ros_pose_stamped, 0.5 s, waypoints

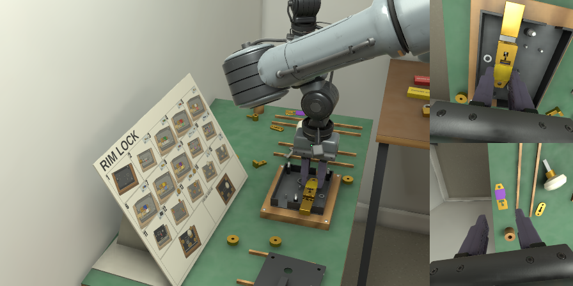R 376 -448 133, 0 0 -100, -16 99 0, 45. L 263 -38 54, 0 0 -100, 100 -1 0, 26. Base. Camera 124 1078 826, 27 -81 -52, -95 -31 -2
right_pose: {position: {x: 0.3757, y: -0.4483, z: 0.1326}, orientation: {x: -0.079, y: 0.997, z: 0.001, w: 0.001}}
right_gripper: {position: 0.0447}
left_pose: {position: {x: 0.2626, y: -0.0379, z: 0.0539}, orientation: {x: -0.711, y: -0.704, z: -0.002, w: 0.000}}
left_gripper: {position: 0.0259}
base: {forward: 0.0000, left: 0.0000, turn_left: 0.000}

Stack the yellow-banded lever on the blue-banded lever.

right_pose: {position: {x: 0.3758, y: -0.4480, z: 0.1325}, orientation: {x: -0.079, y: 0.997, z: 0.001, w: 0.002}}
left_pose: {position: {x: 0.2620, y: -0.0377, z: 0.0472}, orientation: {x: -0.711, y: -0.704, z: -0.002, w: 0.000}}
left_gripper: {position: 0.0409}
base: {forward: -0.0001, left: 0.0001, turn_left: 0.000}
